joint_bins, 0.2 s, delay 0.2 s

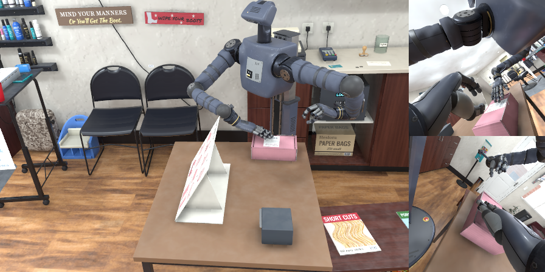R joints 59 4 -88 92 98 -61 -59, 279 170 845, -13 14 -98, -70 69 19, 30, tips 56 104 74, 27 145 95, 5 152 103, -17 144 98, -40 123 85. L joints -16 94 -115 118 -140 -113 137, 63 332 961, 75 -40 -53, -47 25 -85, 25, tips 15 -26 124, 24 -67 125, 7 -67 125, -10 -41 66, -22 -39 59. Torso joints 690. Base. Camera 1363 1427 1828, -46 -73 -49, -82 56 -6

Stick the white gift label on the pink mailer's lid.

138 143 139 138 141 117 126 81 128 128 128 128 128 128 128 130 127 129 128 128 128 128 128 128 128 128 127 128 128 129 68 128 128 128 128 128 128 128 128 128 128 128 128 128 128 128 128 128 128 128
